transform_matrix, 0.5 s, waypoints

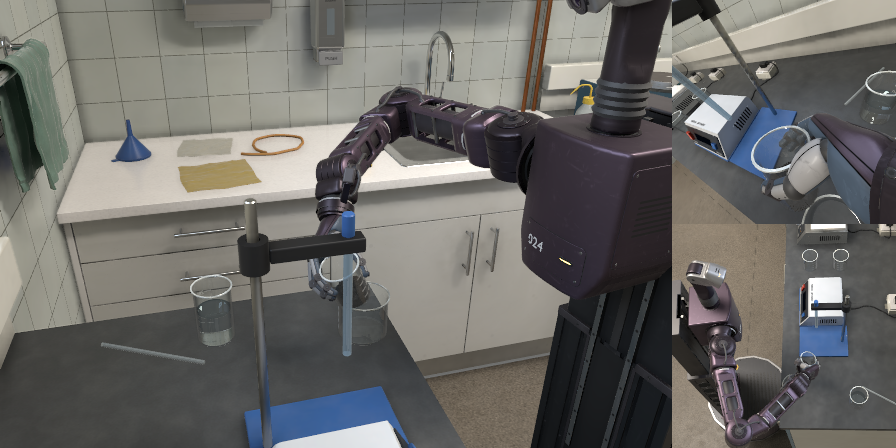R 370 -166 1063, -26 79 -55, 93 5 -37, 47, tips 13 8 104, 17 66 105, 3 70 105, -11 71 102, -23 66 91. Camera 678 544 1546, -34 -83 -44, -93 38 0
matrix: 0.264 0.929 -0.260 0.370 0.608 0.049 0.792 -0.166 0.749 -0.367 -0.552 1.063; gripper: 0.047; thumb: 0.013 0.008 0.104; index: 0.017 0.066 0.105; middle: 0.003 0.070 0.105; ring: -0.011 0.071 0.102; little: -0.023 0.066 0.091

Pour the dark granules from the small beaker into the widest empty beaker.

matrix: 0.381 0.804 -0.456 0.262 0.688 0.082 0.721 -0.229 0.617 -0.589 -0.522 1.058; gripper: 0.032; thumb: 0.013 0.043 0.095; index: 0.017 0.048 0.101; middle: 0.003 0.058 0.103; ring: -0.011 0.067 0.102; little: -0.023 0.063 0.091
